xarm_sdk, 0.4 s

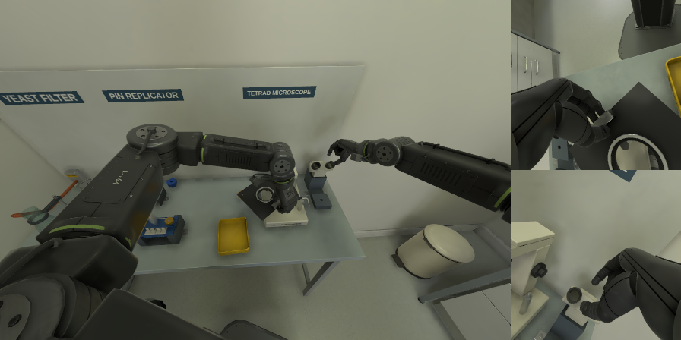R 680 -84 240, 14 35 -93, 85 43 30, 16, tips 13 19 104, 13 59 105, 5 37 62, -9 34 55, -18 33 50. L 483 63 153, 35 31 -88, 47 76 45, 12, tips 13 -27 104, 20 -51 105, 5 -51 106, -9 -36 47, -19 -35 43. Base. Camera 134 26 635, 69 23 -69, 32 -95 0
right.set_servo_cartesian([679.8, -83.7, 240.4, 162.3, -13.7, 121.4])
right.set_gripper_position(170)
right.move_thumb(12.5, 19.4, 104.0)
right.move_index(13.0, 59.4, 105.0)
right.move_middle(4.8, 36.9, 62.4)
right.move_ring(-8.6, 33.8, 55.3)
right.move_little(-18.2, 33.2, 49.6)
left.set_servo_cartesian([483.0, 63.4, 153.2, 152.9, 6.6, 144.5])
left.set_gripper_position(122)
left.move_thumb(13.5, -26.5, 104.4)
left.move_index(20.2, -50.5, 104.6)
left.move_middle(5.4, -51.0, 105.6)
left.move_ring(-8.9, -35.8, 46.9)
left.move_little(-18.5, -35.0, 43.1)
base.move(0.0, 0.0, 0.0)

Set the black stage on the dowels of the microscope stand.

right.set_servo_cartesian([679.5, -83.8, 240.2, 162.3, -13.6, 121.4])
right.set_gripper_position(172)
right.move_thumb(12.3, 19.3, 104.0)
right.move_index(12.0, 59.9, 104.9)
right.move_middle(4.7, 36.9, 62.5)
right.move_ring(-8.6, 33.8, 55.4)
right.move_little(-17.4, 33.5, 49.1)
left.set_servo_cartesian([502.8, 38.3, 151.6, 151.3, 3.0, 124.8])
left.set_gripper_position(0)
left.move_thumb(14.1, -43.8, 98.2)
left.move_index(18.8, -43.4, 102.7)
left.move_middle(4.7, -40.1, 100.6)
left.move_ring(-8.6, -35.6, 47.1)
left.move_little(-18.2, -35.0, 43.1)
base.move(0.0, -0.1, 0.0)
